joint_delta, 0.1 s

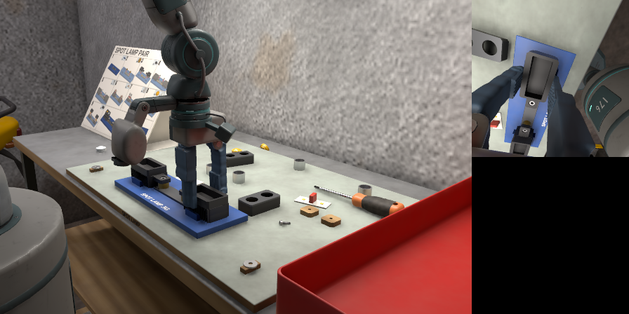R joints 17 18 138 1 25 -104, 369 -102 59, -1 1 -100, -100 7 1, 45. Torso joints 133. Base. Camera -63 -675 362, 65 70 -30, 73 -68 0

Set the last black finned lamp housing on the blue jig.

R500500500499499500515 B500500500
